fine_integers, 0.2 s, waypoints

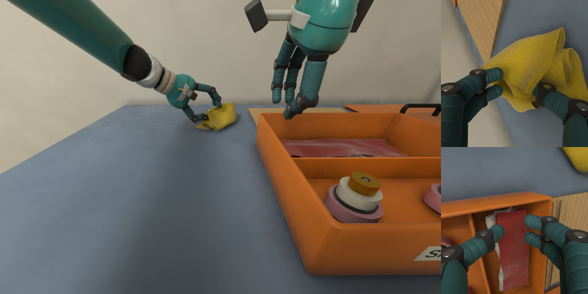R 472 -111 131, 38 -1 -92, 92 0 38, 23, tips 0 -21 145, 12 19 146, -12 19 146. L 700 26 49, 44 -69 -57, -29 49 -82, 27, tips 0 23 145, 12 -21 146, -12 -21 146. Base. Head 0 30. Camera 199 0 202, 87 0 -50, 0 -100 0
47158,-11143,13080,20015,20019,3906,2284,0,-2059,14526,1151,1928,14634,-1151,1943,14616,70012,2610,4895,-6988,24731,-12909,2720,0,2300,14505,1152,-2121,14646,-1151,-2139,14631,0,0,0,-11,5229

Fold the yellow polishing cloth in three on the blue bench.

47158,-11140,13086,20014,20019,3907,2270,0,-2036,14520,1152,1930,14628,-1151,2001,14643,70012,2810,4795,-6993,24723,-12915,1949,0,1900,14505,1152,-1708,14646,-1151,-1825,14631,2,-1,0,-11,5222
